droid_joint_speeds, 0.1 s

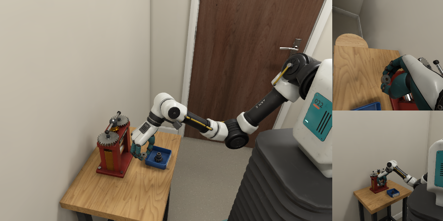R joints 24 8 101 24 -89 -22, 539 -222 133, 0 0 -100, 88 48 0, 20, tips 15 30 124, 24 64 125, 6 65 125, -10 41 57, -22 41 51. Torso joints 344. Base. Camera 580 413 789, -15 -81 -57, -99 16 4

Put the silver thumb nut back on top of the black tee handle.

[0.44, 0.22, 0.07, 0.42, -0.51, -0.02, 0.95, 0.000, 0.000, 0.000, 0.000, 0.000, 0.000, 0.000, 0.000, 0.000, 0.000, 0.000, 0.000, 0.000, 0.000, 0.000, 0.000, 0.000, 0.000, 0.00]
